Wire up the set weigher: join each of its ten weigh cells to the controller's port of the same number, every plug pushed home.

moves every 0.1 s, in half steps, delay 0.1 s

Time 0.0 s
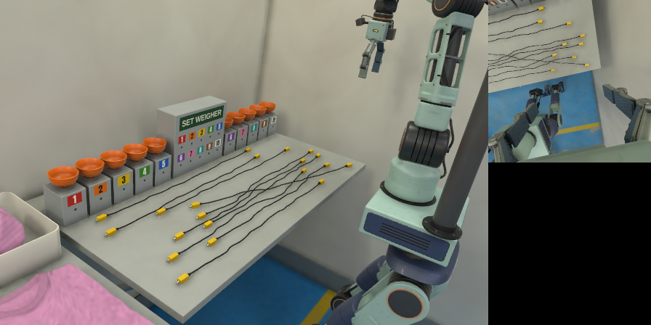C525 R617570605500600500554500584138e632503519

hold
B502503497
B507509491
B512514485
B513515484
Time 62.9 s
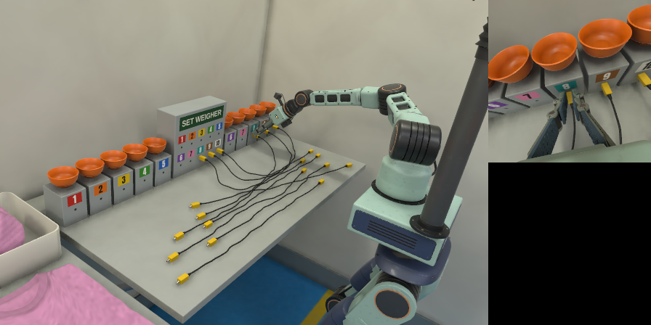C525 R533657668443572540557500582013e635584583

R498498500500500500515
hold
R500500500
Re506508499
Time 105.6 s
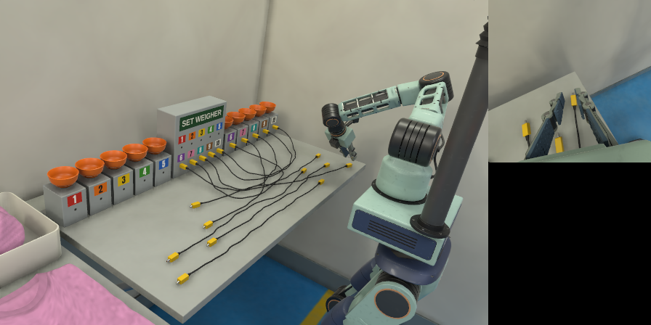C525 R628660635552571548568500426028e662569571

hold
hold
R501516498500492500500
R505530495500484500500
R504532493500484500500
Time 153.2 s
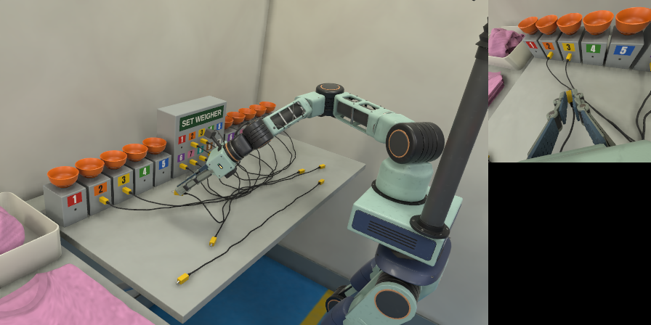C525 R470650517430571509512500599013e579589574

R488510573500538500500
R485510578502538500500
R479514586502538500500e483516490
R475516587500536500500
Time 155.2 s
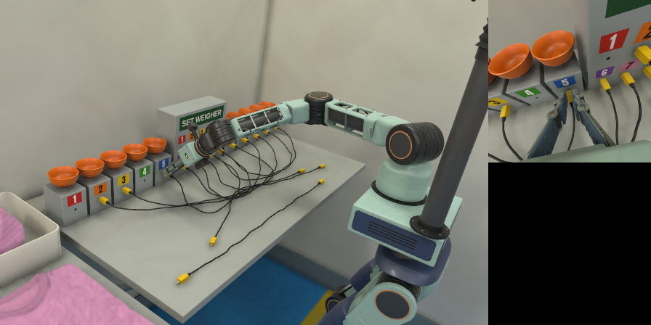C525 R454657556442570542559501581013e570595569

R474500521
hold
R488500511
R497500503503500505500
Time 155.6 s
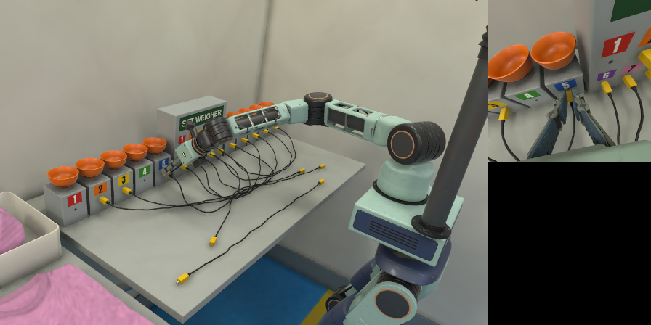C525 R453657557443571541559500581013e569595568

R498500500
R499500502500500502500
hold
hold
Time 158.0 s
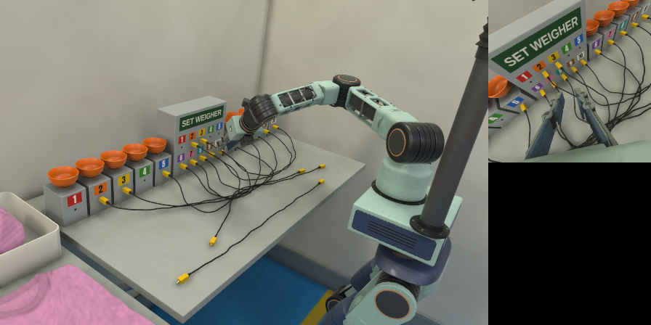C525 R501636570468570564590501544028e592581579

R577496534500540498500e510428489
R575500534500540498500e512432489
R575502534500538498500e513434486
R572504533500536498500e514434484
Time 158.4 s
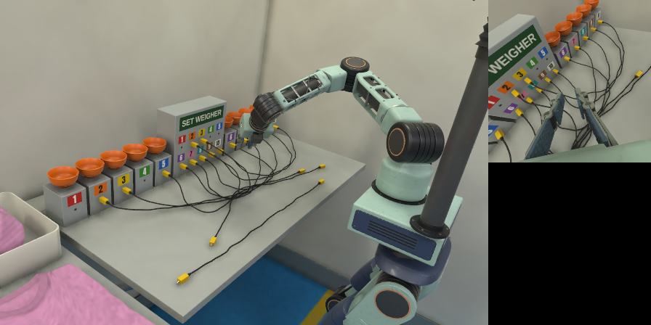C525 R517635577487570570599501517028e595566578

R571506535500538498500e512440482
R573508537500538498500e515456488
R573510537500536500500e518462489
R576512540500538500500e523474494
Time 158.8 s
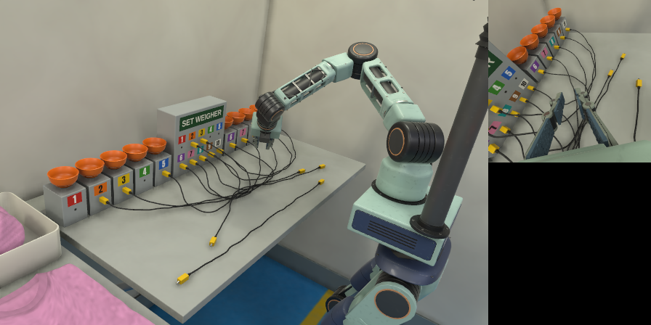C525 R533637585507570571599500490028e598554574

R579516542498538499500
R579522544498536499500
R584530547500536500500e537516515
R584534547500534500500e539524517
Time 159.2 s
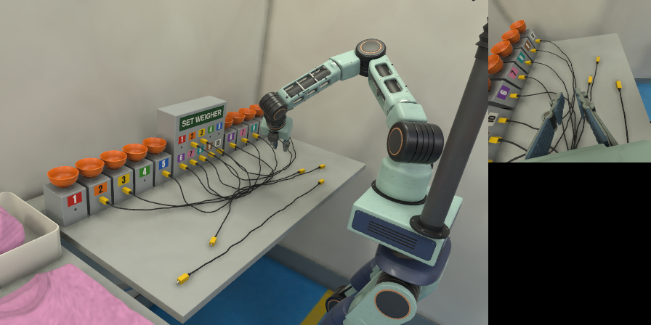C525 R550641594526571566593500463028e605551574

R584542547500532498500e541526516
R579548544500528498500e539528515
R567552536500518500500e536528513
R551552528e532524510
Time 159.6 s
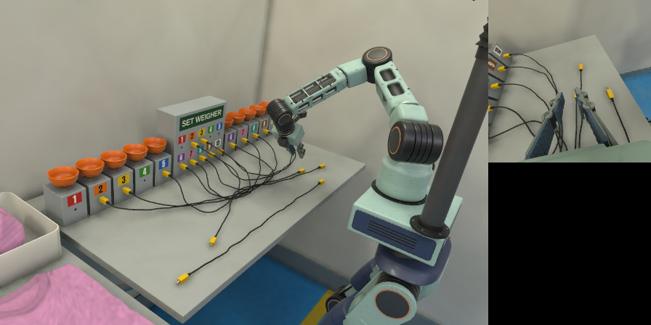C525 R568650604541571558582500443028e613557578

R531546517e517522508
R517538508e506520507
R505522503
R500506502
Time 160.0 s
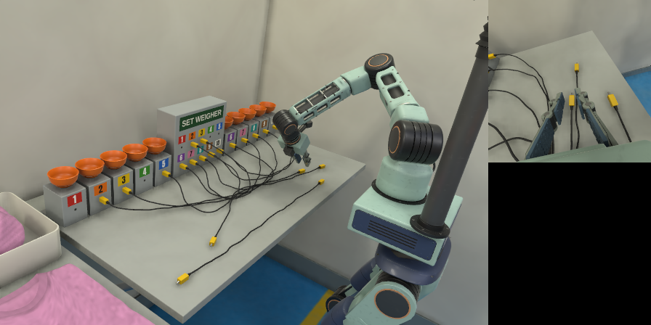C525 R574660608541571557581500442028e618562580

hold
hold
R499506502500514500490
R497512505500526500500
R494516508500532500500
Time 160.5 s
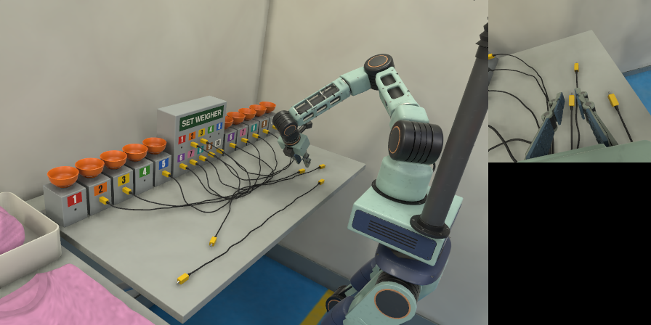C525 R575660608543571556579500439027e617563580

R496514507500530500500e470534506
R499514504500518500500
R500512502500506500500
R500512500
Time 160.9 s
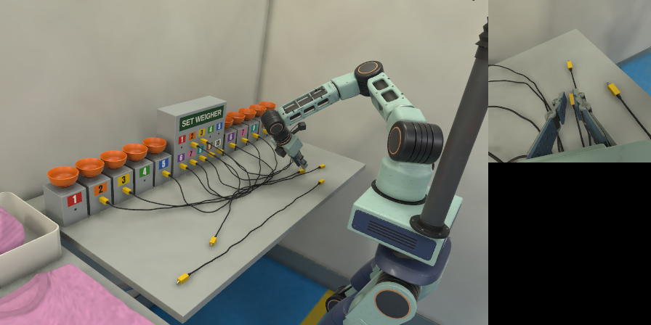C525 R573663609553571546565500424018e611569581

R500514500
R500514500
R500510500
R500504500
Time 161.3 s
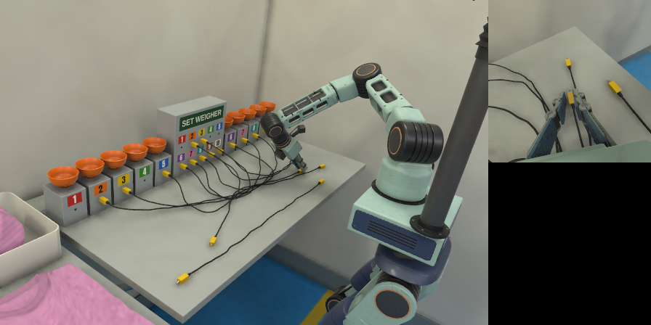C525 R574666609554571546565500424018e610571582

R500502500
R500500500500500500482
R500500500
hold
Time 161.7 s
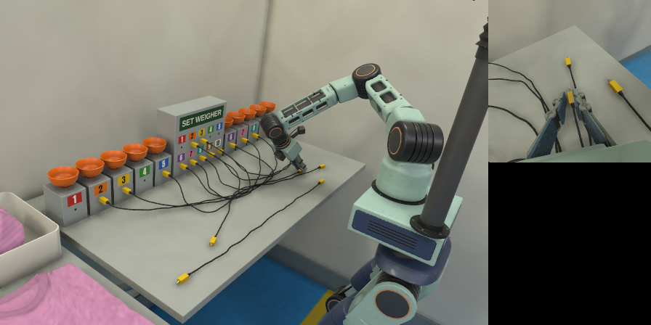C525 R574667609554571546565500424015e610571582

hold
hold
hold
hold
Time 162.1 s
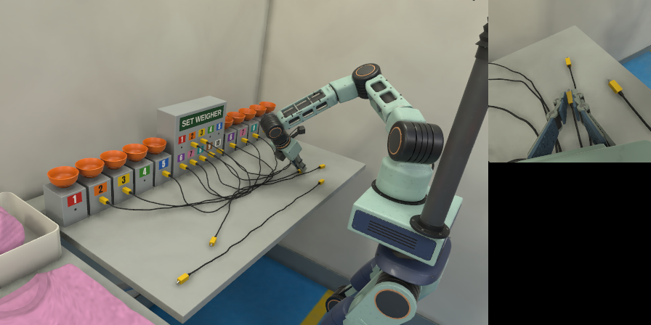C525 R574667609554571546565500424013e610571582

hold
R493486498
R486470495500498500500
R478456493500492500500e497478495
R469450491500486500500e496472493
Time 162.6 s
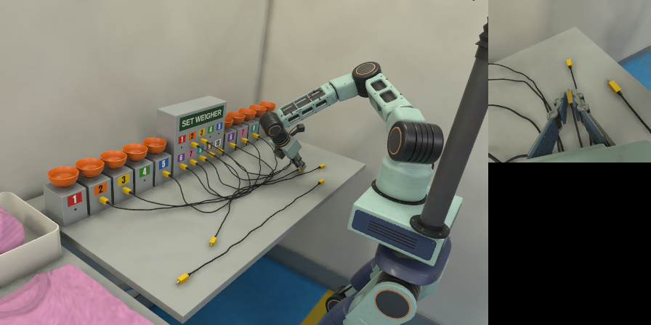C525 R572664609553571546565500424013e610569581

R461450492500476500500e496466491
R456456491500468500500e495464489
R457464493500464500500e499468490
R457472494500462500500e504472491
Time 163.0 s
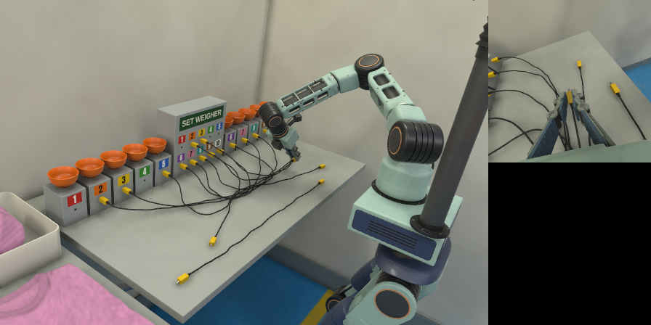C525 R564653607545571555578500437013e609562579

R458476496500462500500e508474492
R458480496500464500500e506478492
R458484496500464500500e509480494
R460486498500462500500e515482494
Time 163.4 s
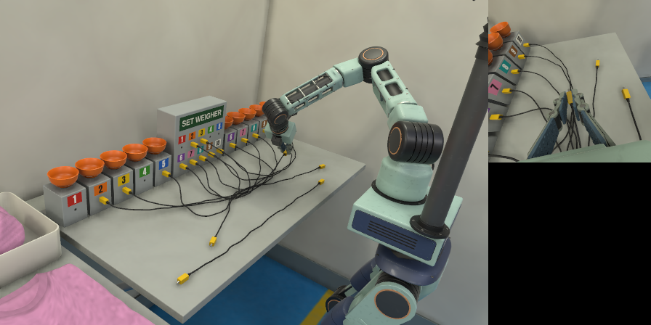C525 R555648606528571565592500461013e610556578

R462488497498462500500
R462490497499464502500
R461490500500464502500
R461492502500464500500
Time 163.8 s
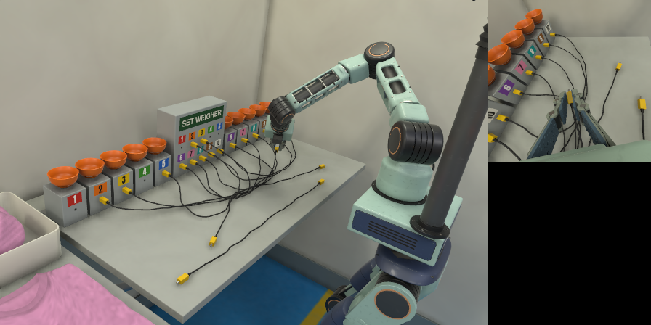C525 R546645605509571570599500488013e614552576

R461492500500464500500
R461492500500462500500e533494500
R461492502498462500500
R461494502499462502500
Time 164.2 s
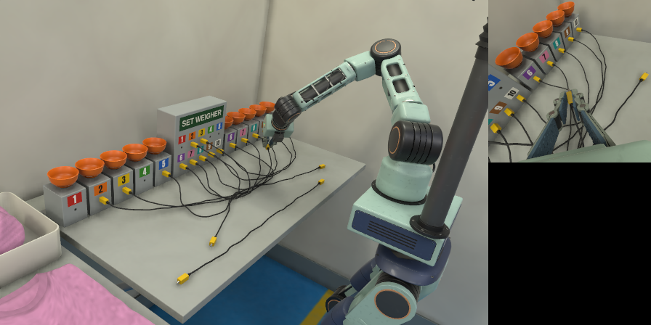C525 R538643605490571570599499516013e618550575

R459492502500462502500
R459492502500462500500
R458494505500464500500
R456494505499464502500
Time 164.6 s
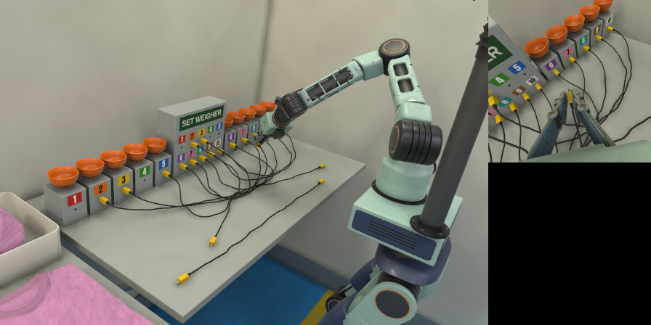C525 R529642606470571564590499543013e624549575

R454494508499464502500
R451492511500462500500
R445492512500462500500
R441492513500464500500
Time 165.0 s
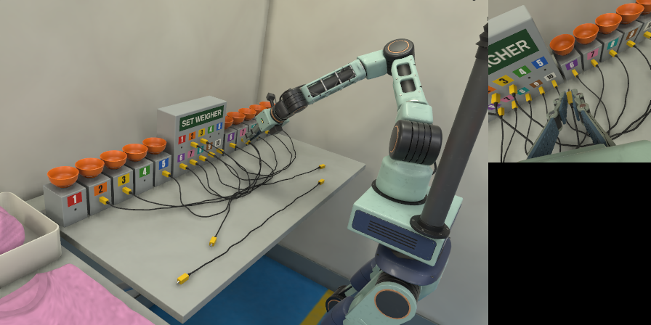C525 R519641607454572553575500566013e627548574

R440494515500472502500
R441496519500480502500e469510506
R451498519500490500500e469510506
R466500519
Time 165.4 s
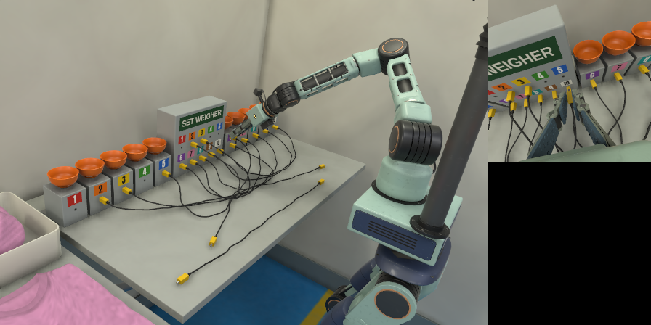C525 R506639611444571541559500581013e622549575

R482502511
hold
hold
hold
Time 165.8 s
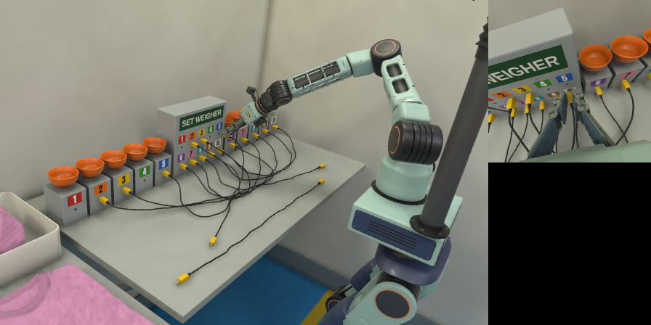C525 R501639613443572541558500581013e618550576

hold
R489502507500498502500
R479504514503498503500
R475504517
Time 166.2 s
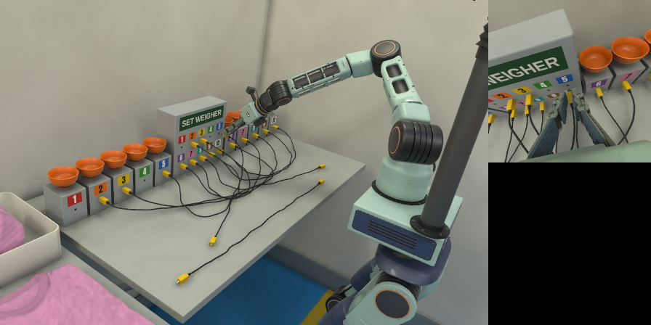C525 R499640614442571541557500582013e618551576

R477500514
R475500517500498502500
R468500521
R472500520503500503500
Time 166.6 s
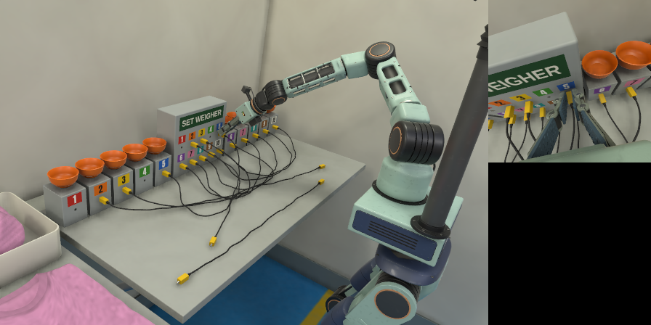C525 R496640617442571540557500582013e614553576

hold
R486500510
R497500503503498503500
R499500502
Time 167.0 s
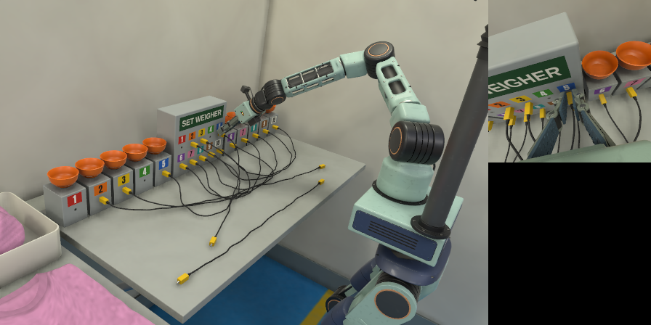C525 R495640617442571541557500582013e613553576

hold
hold
R497500503500500500515
hold
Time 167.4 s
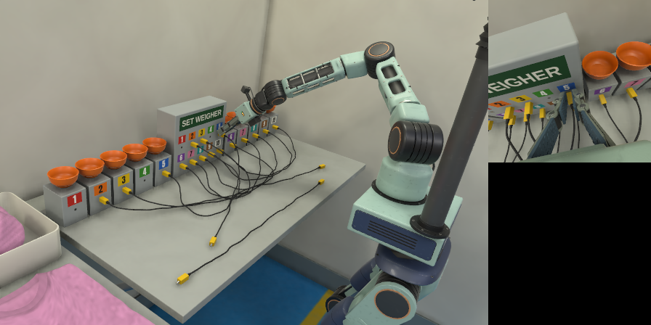C525 R495640617442571541557500582013e614553576

hold
hold
hold
hold
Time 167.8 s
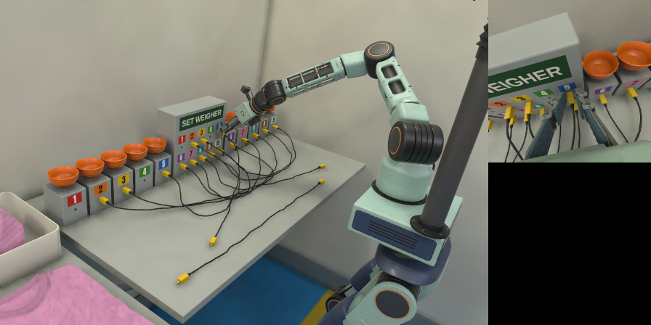C525 R495640617442571540557500582027e614552576

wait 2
R510492499
R527484493
R550482487500502502500
R569484486500504502500
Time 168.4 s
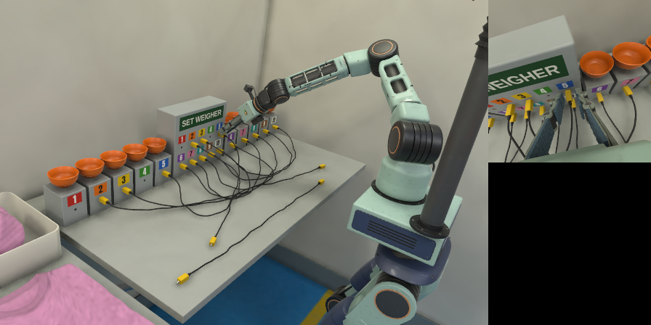C525 R499638616442570541557500582028e616551576

R584494491500516500500e568488491
R592500495500530500500
R588504498500536500500
R579506502500536498500
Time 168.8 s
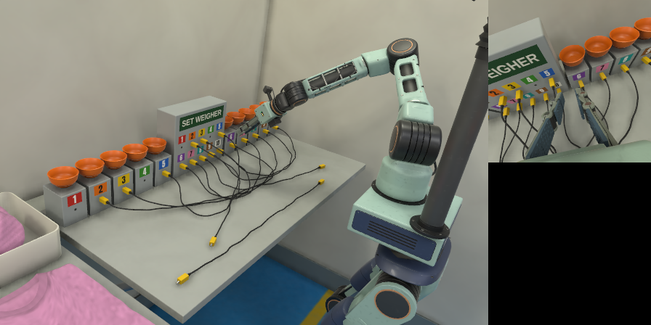C525 R518637614448570550569500572028e630548574

R571510504500538498500
R567512505498538499500
R565510504498538500500
R564510506500538500500
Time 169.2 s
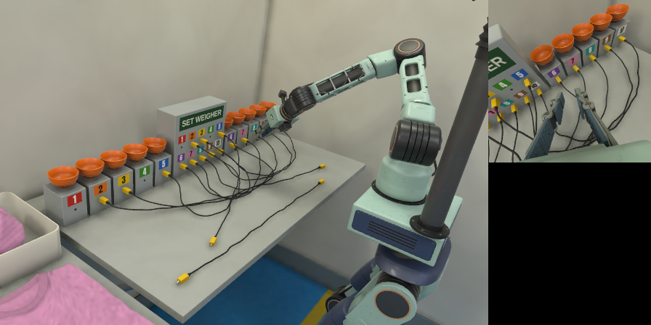C525 R533638615464570561586500551028e635547573

R559512505500538498500
R557512506500538498500
R557510506500538498500
R558512508500536498500
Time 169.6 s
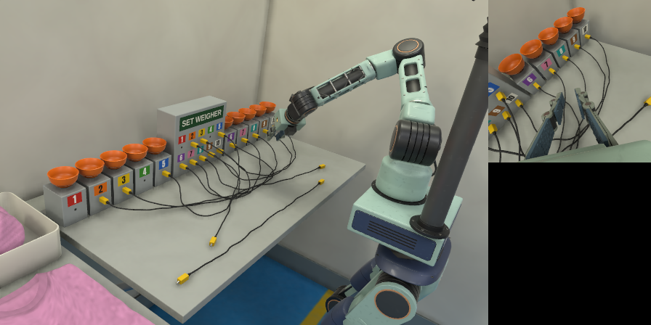C525 R548641616485570570598501521028e634547573

R558512508500536498500e491510506
R558512508500538500500
R560512507500538500500
R558514510500536498500
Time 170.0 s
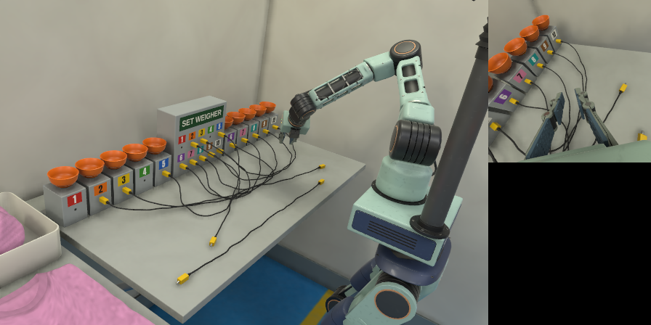C525 R559643618502570571600501497028e633549574

R561516511500538498500
R563516511500538498500
R567516510500538500500e506518509
R571518511500536500500e515524509
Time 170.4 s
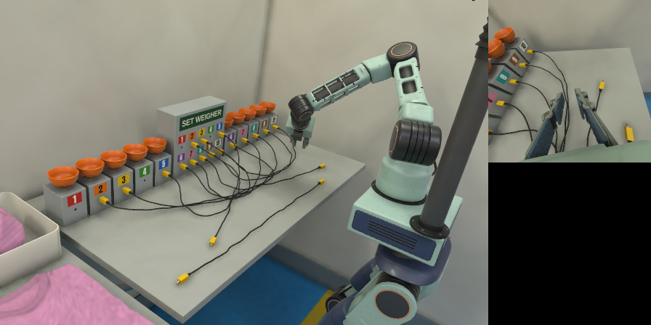C525 R572646620522570568595500470028e632551575

R578524513500536500500
R582530512500536498500
R577534511500526498500
R564538508500514500500
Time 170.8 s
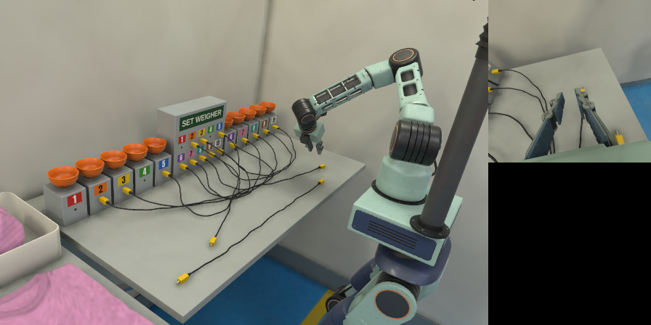C525 R589652623539570559584500446028e635555576

R545538505
R523532502500502500500
R506520500e505516505
hold
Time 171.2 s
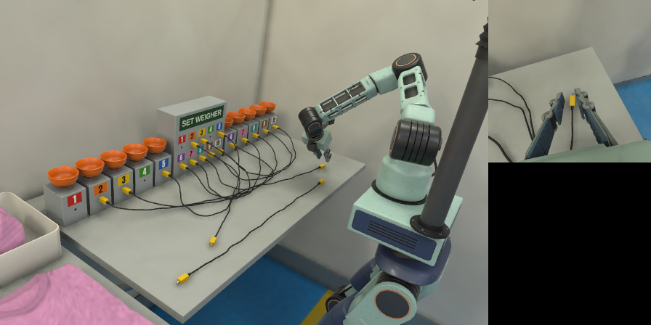C525 R598659624541571558581500442028e640558577

R500500500
hold
R500502500
R500516500500504500500
R500528500500506500500
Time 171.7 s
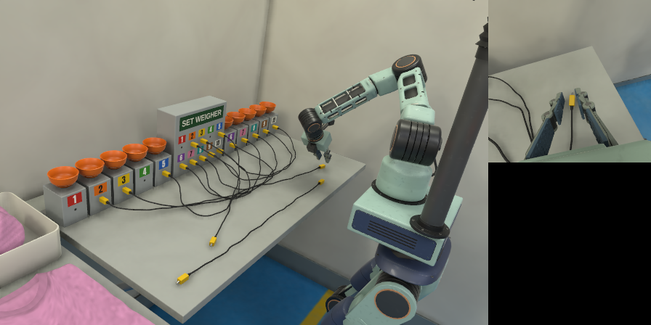C525 R598660624541571558581500442028e640560577

R498530500500504500500
R498524500500502500500
R500516500
R500510500
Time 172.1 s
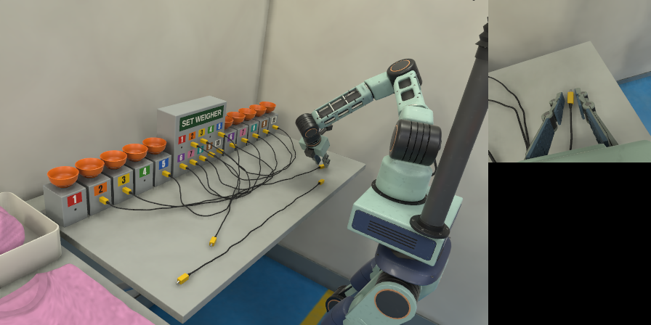C525 R598666624543571556579500439028e637564579

hold
R500502498
R500500498500500500472
R500500500
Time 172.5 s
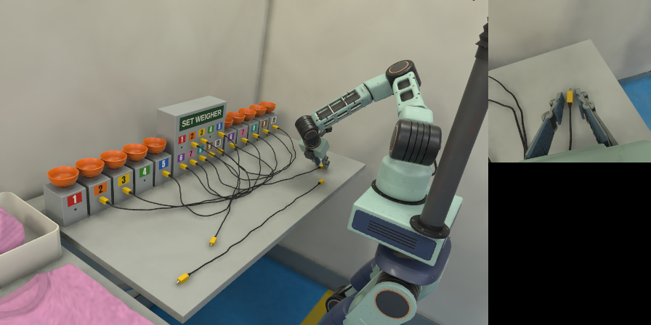C525 R598667624543571556579500439028e637565579

hold
hold
hold
hold
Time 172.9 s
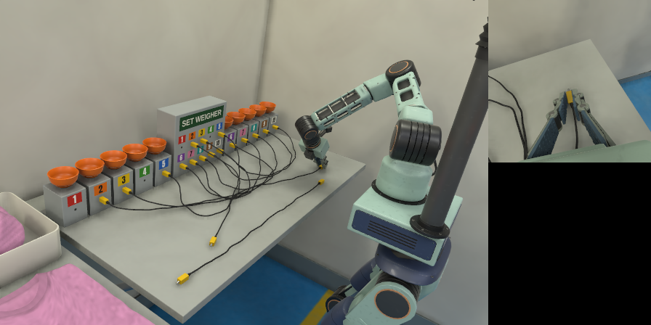C525 R598667624543571556579500439013e637565579

hold
hold
R495486497e504498499
R488470493
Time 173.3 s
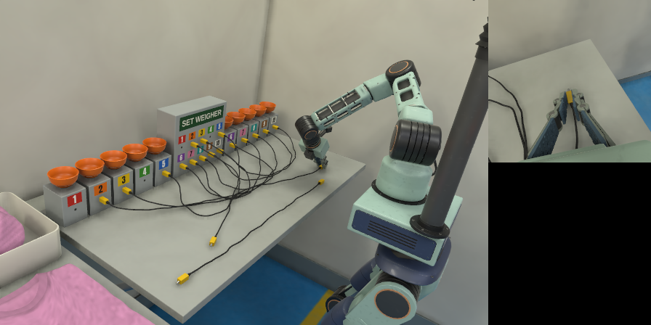C525 R598667624543571556579500439013e637565579

R478454487
R465442484500498500500
R452432473500490500500e482458488
R437426465500480500500e486454485
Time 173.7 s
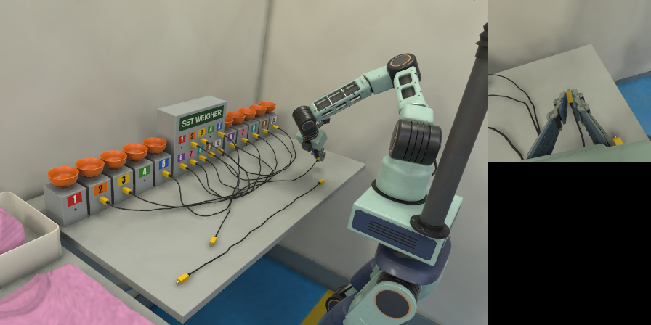C525 R592656620542571557580500441013e636560578

R427432457500472500500e480456485
R420442454500468498500e476458486
R418454453500466498500e472466489
R415460452500462500500e475472490
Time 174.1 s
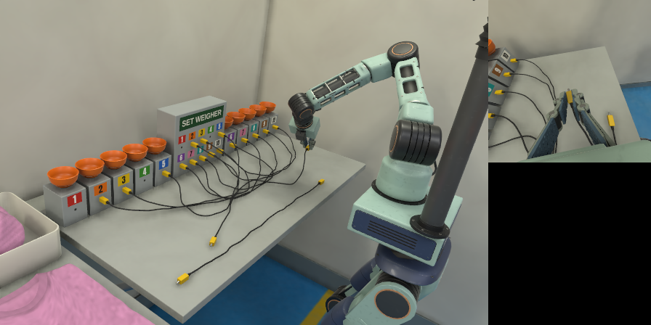C525 R576642611529571565591500459013e631550575

R418470453500462500500e477478491
R420476454500462500500e478484493
R419482457498462500500e478488495
R421486458499462502500e481490497
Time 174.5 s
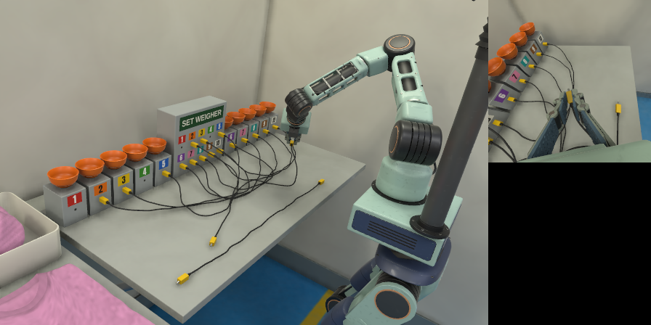C525 R558636601510571570599499486013e626545573

R424490460500462502500e483494498
R424490462500462500500e484498500
R424492460500462500500e484500500
R424496462498462500500e484502502
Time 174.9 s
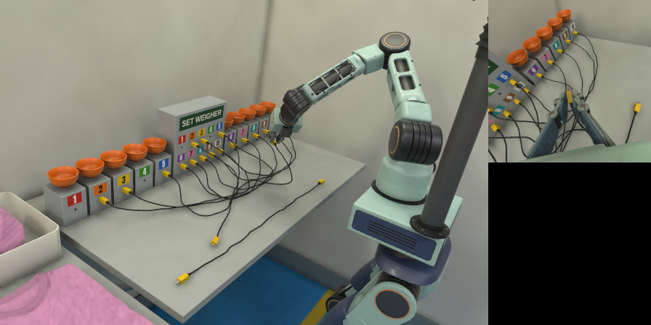C525 R541633592490571570599499515013e621544572

R422500462498460500500e485506504
R418500463500460502500e481508505
R416502464500462502500e479512505
R416504464498462500500e477514506
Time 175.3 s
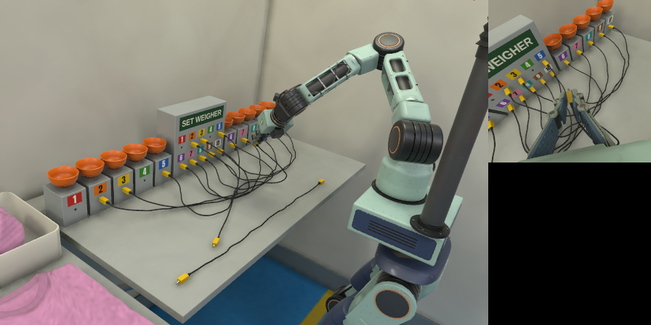C525 R523633583470571564590499543013e616545573

R414506464498462500500e475516506
R406508464500462502500e469520508
R402510465500462502500e460526506
R400512466498464500500e456528505
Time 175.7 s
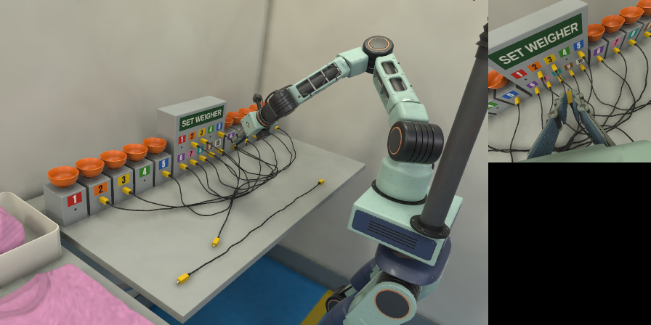C525 R504635576454571553575499566013e609548574

R397514471498468500500
R397518477500474502500
R408516487500484502500
R425514497
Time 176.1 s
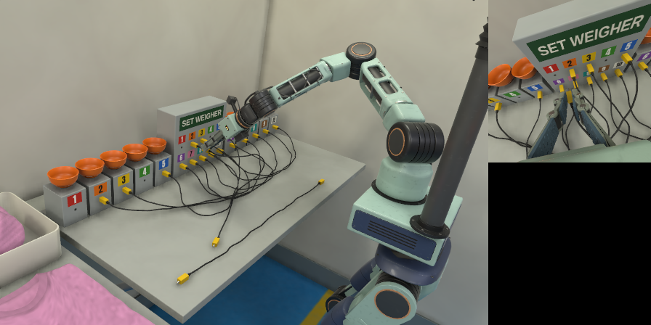C525 R482638570443571542559499581013e597554574

R444510506
R462508512
R482504509
hold
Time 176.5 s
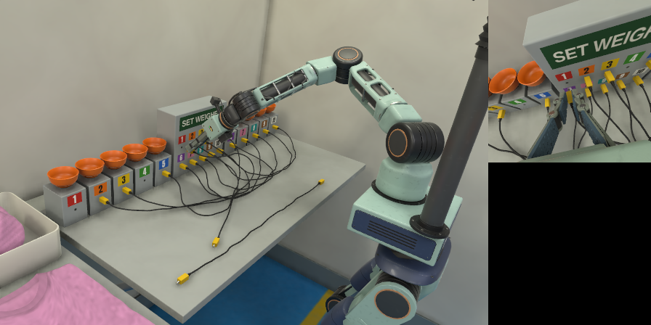C525 R471640571443571541558500582013e587559572

hold
hold
R491500506
R482500511500502500500
R479502514e485516500
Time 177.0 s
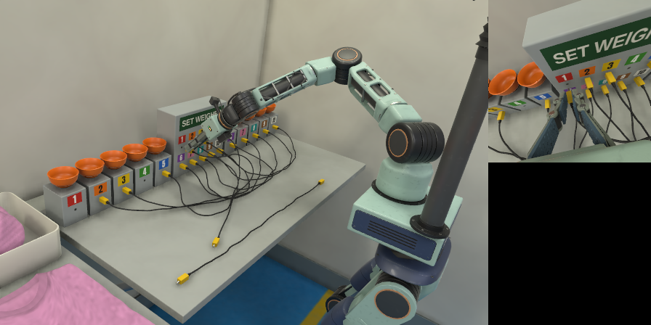C525 R470640571443571541558500582013e586559572

R479502514
R476500521500500502500
R473500523
R474500521503500503500
